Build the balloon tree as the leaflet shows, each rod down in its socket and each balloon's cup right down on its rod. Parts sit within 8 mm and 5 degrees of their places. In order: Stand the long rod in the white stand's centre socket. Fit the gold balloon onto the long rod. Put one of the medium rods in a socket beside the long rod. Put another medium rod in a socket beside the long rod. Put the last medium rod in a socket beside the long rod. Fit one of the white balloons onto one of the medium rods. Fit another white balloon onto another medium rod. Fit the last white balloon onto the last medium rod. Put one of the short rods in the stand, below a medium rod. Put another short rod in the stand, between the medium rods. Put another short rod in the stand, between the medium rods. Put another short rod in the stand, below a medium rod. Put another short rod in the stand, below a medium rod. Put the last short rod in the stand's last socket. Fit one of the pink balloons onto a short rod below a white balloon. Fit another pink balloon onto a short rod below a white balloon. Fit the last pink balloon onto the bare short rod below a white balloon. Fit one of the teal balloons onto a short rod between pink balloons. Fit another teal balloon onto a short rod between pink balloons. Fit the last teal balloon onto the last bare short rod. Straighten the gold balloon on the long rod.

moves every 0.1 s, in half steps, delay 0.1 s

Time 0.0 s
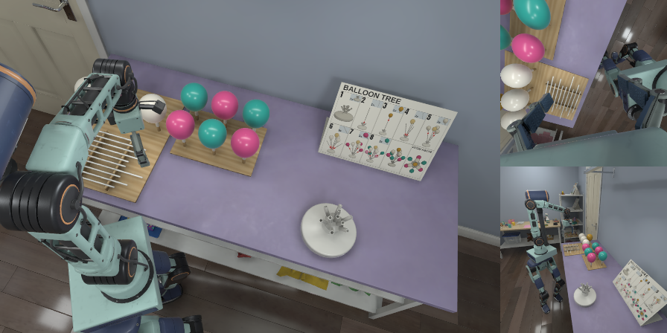C560 R432718390500600499530499405138e426627305

hold
R504502497500502502500
R509508492501504506500
R517518484503506514500
R528528476504510522500
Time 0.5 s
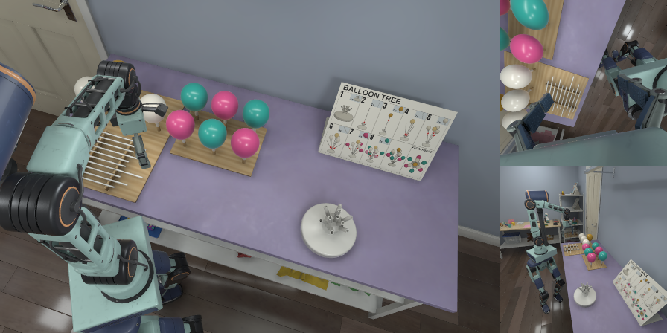C560 R433719389497600500528501404138e426627305

R537536468506514529500
R540542466506514531500
R539546468506516533500
R535550469506516533484
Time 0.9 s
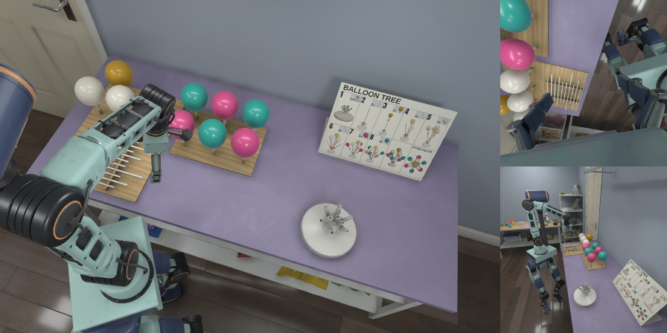C560 R441727382476597506517510402138e427627302

R530556474504516534500
R521558480504516534460
R506564491502516532460
R487572505500516533460
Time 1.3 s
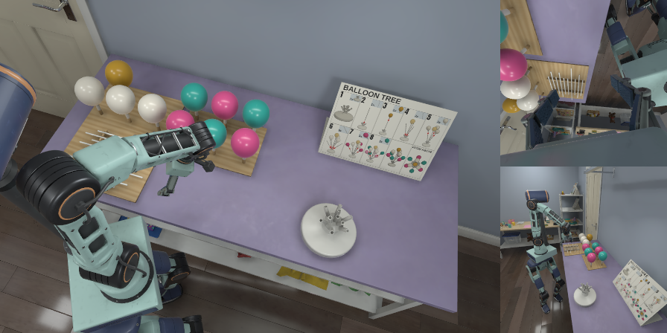C560 R446740377452587514501517401109e431627312

R461576522497514529460
R440572538496512523460
R425560545495510515460
R416552551494508509460
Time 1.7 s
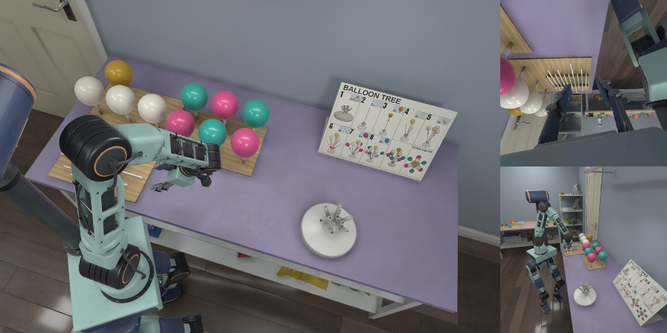C560 R436755383437575518488514402051e439632333

R412544552495506507466e484522554
R410540550495506505500e477520549
R408536548494506503500e474518544
R404534549496506503500
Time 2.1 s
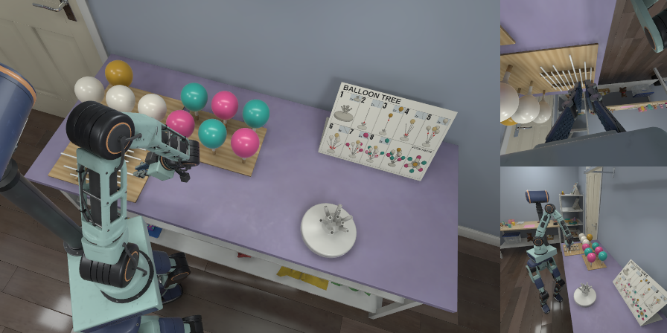C560 R417765394434573517483508402010e437637347

R403530547496506501500
R403528545496506501500
R399526546498506500500
R400526544498506500500
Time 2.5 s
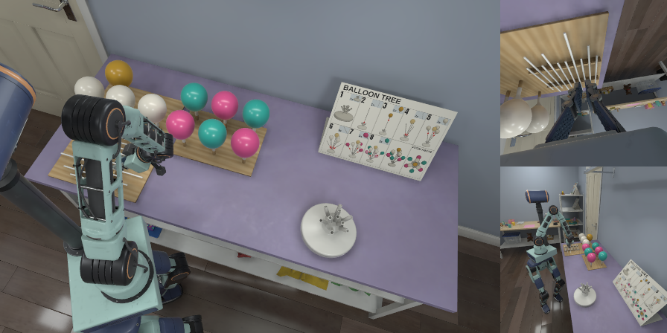C560 R397773404434573517479504402010e430642356

R398524542498506500500
R398522540498506498500e450522526
R396522541498506498500e446524525
R394522541498506498500e450528524
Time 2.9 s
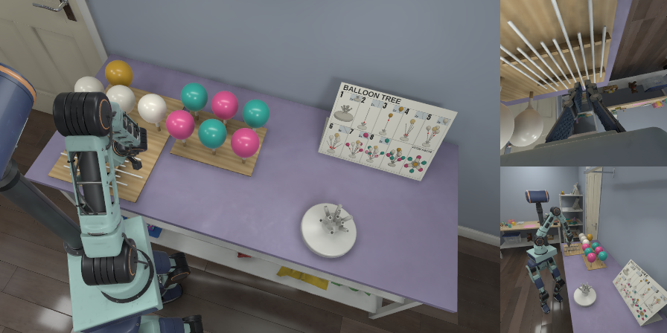C560 R376779413435574518475501403010e422647363

R403520537e455526521
R419516532500504500500
R437510524500504500500
R458504516
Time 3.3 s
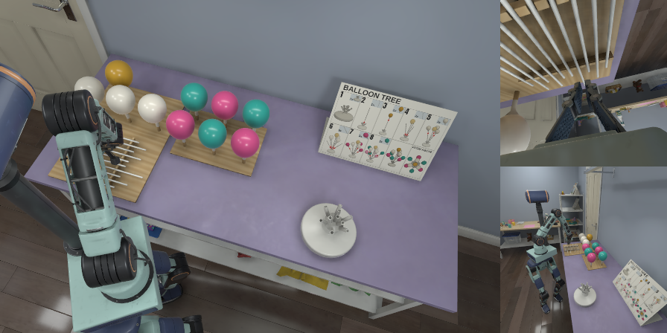C560 R357784421436575519472500404010e412653368

R477500507
hold
hold
hold
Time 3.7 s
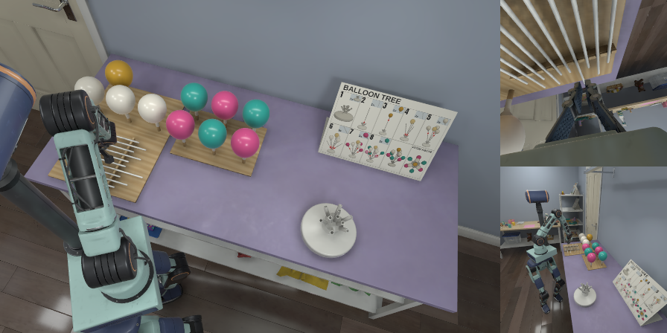C560 R353785422436575519471500404010e409655369

hold
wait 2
R501514504500502500500
R501528504
R501538504
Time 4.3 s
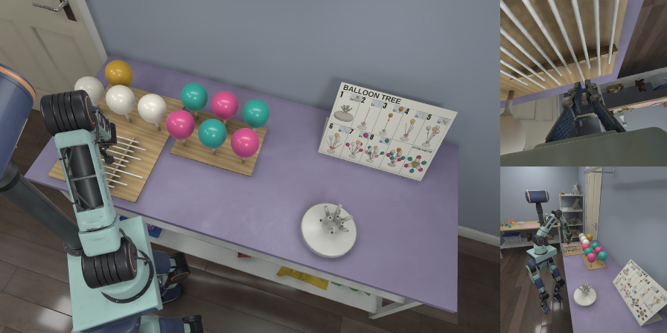C560 R353787422436574520470500404010e409655370

R502540502
R502534500
R500524500
R500514500
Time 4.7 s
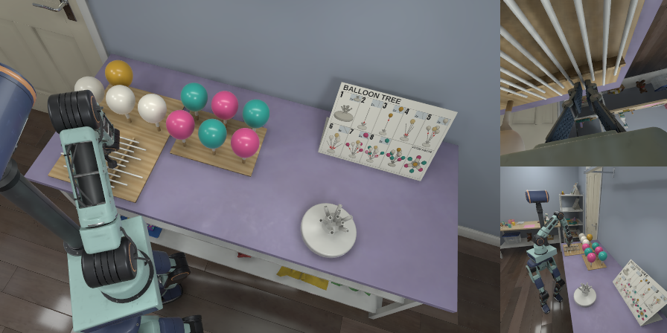C560 R354795423436574520470500404010e409661375

R500506500
hold
hold
R500500500500500500490
hold
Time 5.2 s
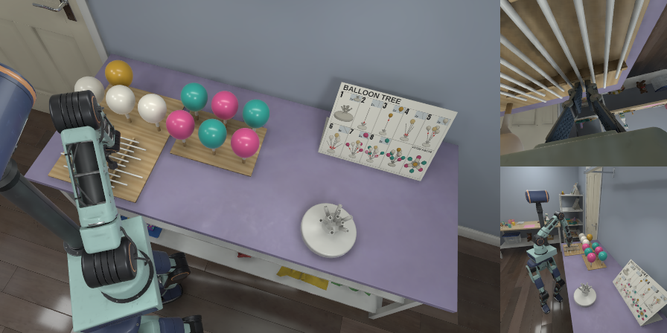C560 R353796423436574520470500405010e409663376

hold
hold
hold
hold
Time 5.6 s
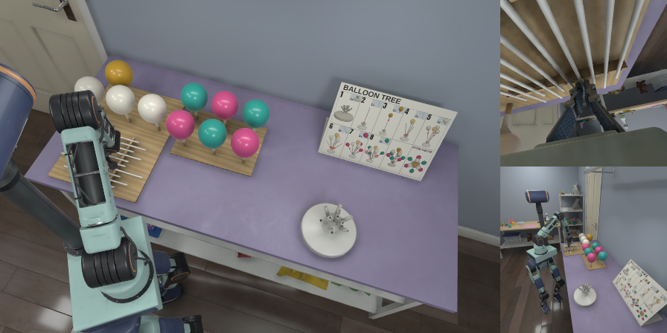C560 R353796423436574520470500405005e409663376

R500498500
R500486500
R502472500
R516452497498500498500e504462469
R533438492
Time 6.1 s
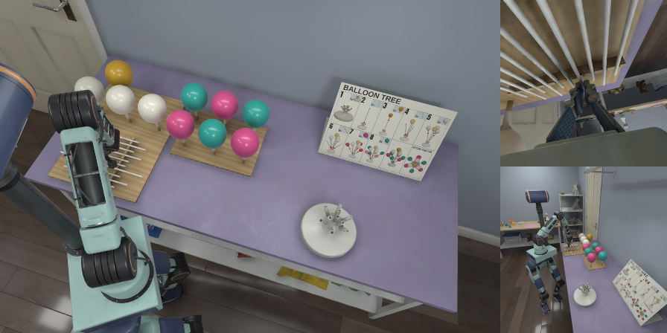C560 R354793423436574520470500405004e409660374

R559434487493500497500
R580444482491498496500
R594454480491498496500
R600462479491498494500
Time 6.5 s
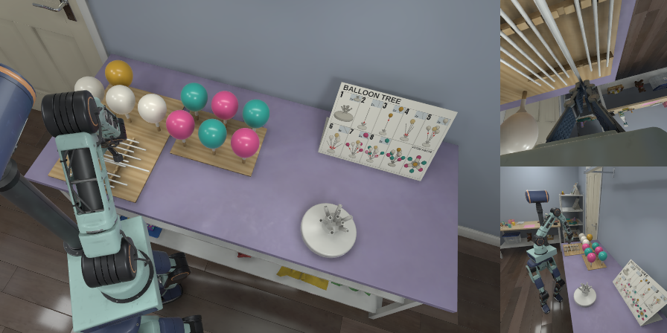C560 R366779420438576517470497405004e415649364

R604466478489498494500e523474469
R603470476488498492500
R603474476488498492500
R608476477490500490500
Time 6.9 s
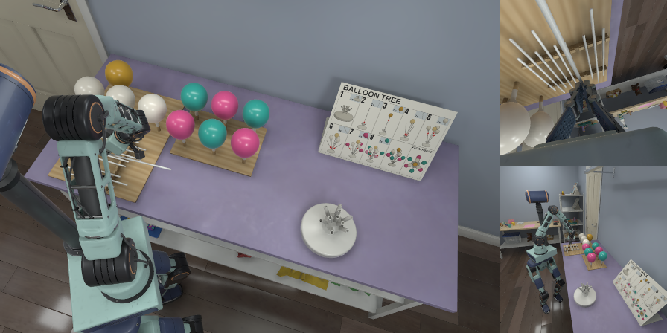C560 R387771415441580512471492405004e420643357

R608478477490500490500
R607480475489498488500
R607480475489498486500
R605480476489498486500e509496492
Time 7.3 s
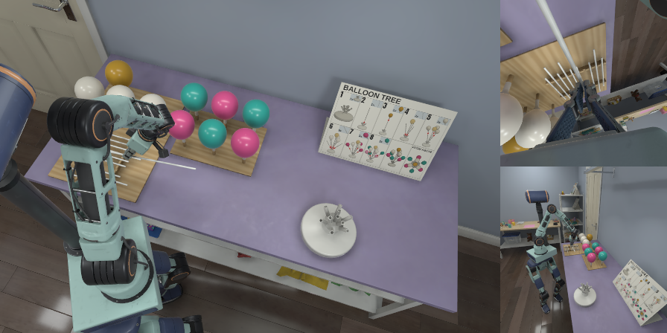C560 R410766410447585506470488405004e426640352

R605480474489498484500
R607480473488498482500
R608480471488498482500
R606482471488498480500
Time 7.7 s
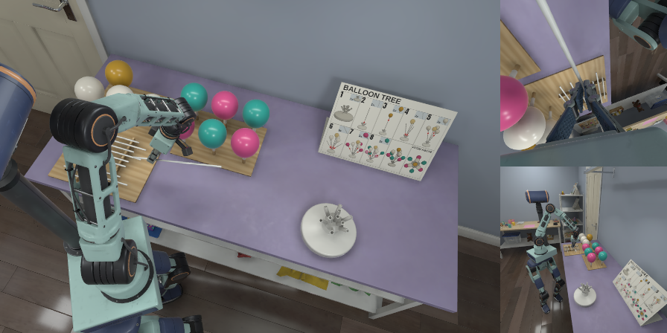C560 R433761404457590499469484406004e428638350

R604482470490498478500
R604480470489496476500
R606480469489496474500
R606482469490498471500e498500502
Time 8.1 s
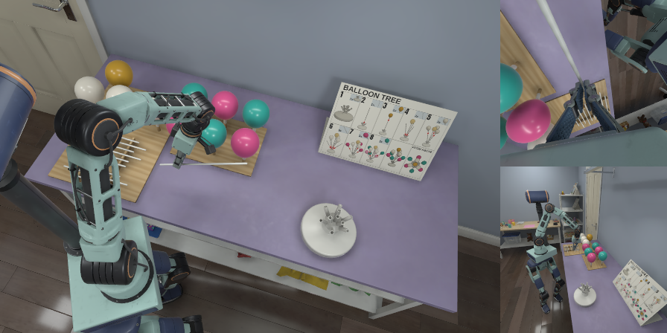C560 R456756397471595491468481407004e431638348

R606482467490498471500e496500503
R603482466490496471500e498500502
R607482465490496469500e498502500
R605482465492498467500e496502503
